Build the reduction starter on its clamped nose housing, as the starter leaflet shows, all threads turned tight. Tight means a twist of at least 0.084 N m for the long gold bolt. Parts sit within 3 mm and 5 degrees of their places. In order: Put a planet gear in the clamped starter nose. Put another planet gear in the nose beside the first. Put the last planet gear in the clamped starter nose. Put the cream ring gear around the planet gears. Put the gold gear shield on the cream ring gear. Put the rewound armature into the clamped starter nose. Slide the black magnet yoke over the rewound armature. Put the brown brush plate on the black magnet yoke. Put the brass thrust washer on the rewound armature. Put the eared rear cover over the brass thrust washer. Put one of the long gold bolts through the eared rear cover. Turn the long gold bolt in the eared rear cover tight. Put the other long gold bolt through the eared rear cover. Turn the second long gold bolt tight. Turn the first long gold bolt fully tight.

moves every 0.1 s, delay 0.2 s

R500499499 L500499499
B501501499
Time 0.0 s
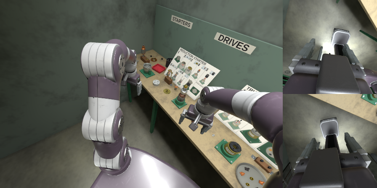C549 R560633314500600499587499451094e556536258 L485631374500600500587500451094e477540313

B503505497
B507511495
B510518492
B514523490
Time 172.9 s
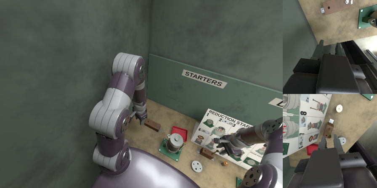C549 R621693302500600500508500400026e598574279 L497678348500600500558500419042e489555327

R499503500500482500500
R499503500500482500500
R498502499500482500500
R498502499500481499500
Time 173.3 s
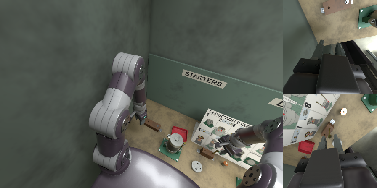C549 R621694303500600500533500406026e598575280 L497678348500600500558500419042e489555327

R498503499500482499500
R499503499500482500500
R499503500500482500500
R499504500500482500500
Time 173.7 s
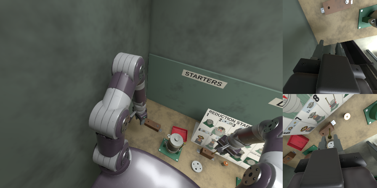C549 R620696303500600500557500418026e598576280 L497678348500600500558500419042e489555327

R499505499500483500500
R499505499500485500500
R499504499500487500500
R500502500500492500500
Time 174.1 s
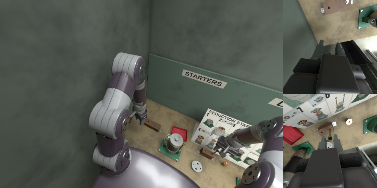C549 R620698303500600500576500435026e599577281 L497678348500600500558500419042e489555327

hold
hold
R499499499
R499499499500500500474
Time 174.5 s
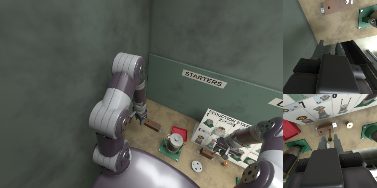C549 R620699303500600500584500445026e599578281 L497678348500600500558500419042e489555327

hold
hold
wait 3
R499490499
R499480499
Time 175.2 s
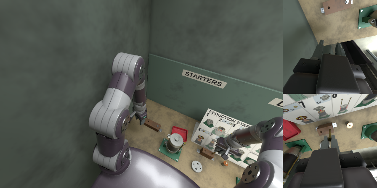C549 R620699303500600500583500445012e599578281 L497678348500600500558500419042e489555327

R499474499
R498474499500500500500
R498474499
R495474500
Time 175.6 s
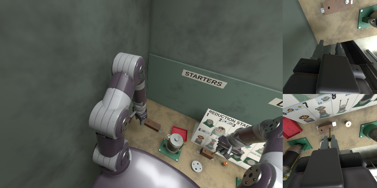C549 R620693303500600500583500445012e597573279 L497678347500600500558500419042e489555327

R489474501500497500500
R481472503500493500500
R471469505500489500500
R462466506500486500500
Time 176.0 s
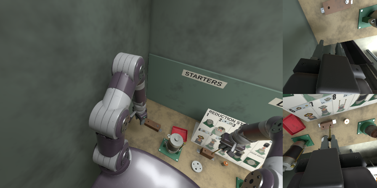C549 R618682303500600500584500446012e592565276 L497678348500600500558500419042e489555327

R457466507500485501500
R455466508500485501500
R455467508500485501500
R455468508500484501500
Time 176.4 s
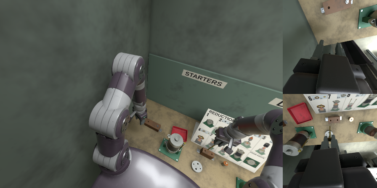C549 R604669306501600500592499462012e581554272 L497678348500600500558500419042e489555327

R454469508499483501500
R453470508499483501500
R453470508500484501500
R453471507500484501500
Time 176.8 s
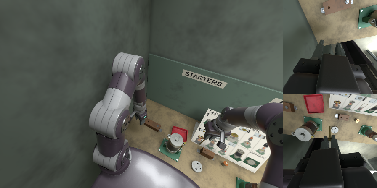C549 R586656310501600500599499484012e568546267 L497678348500600500558500419042e489555327

R453472508500484501500
R454474508500484501500
R456479508500484502500
R460486507500485502500
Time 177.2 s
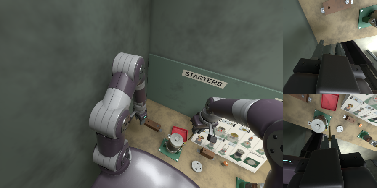C549 R567644313501600500600499506012e559541261 L497678348500600500558500419042e489555327

R469494505500489501500
R478501503500492501500
R488506502
R494507500
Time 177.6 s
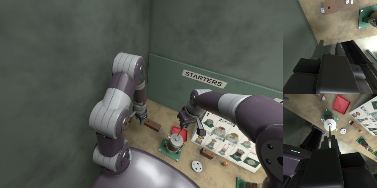C549 R552638316501600500597499526012e554540260 L497678348500600500558500419042e490555327

R498505499
hold
hold
hold
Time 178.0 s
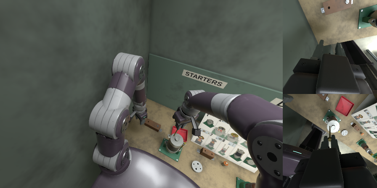C549 R548641317500600500596500529012e553541262 L497678348500600500558500419042e490555327

hold
hold
R501499499
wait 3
R493505503500500499500
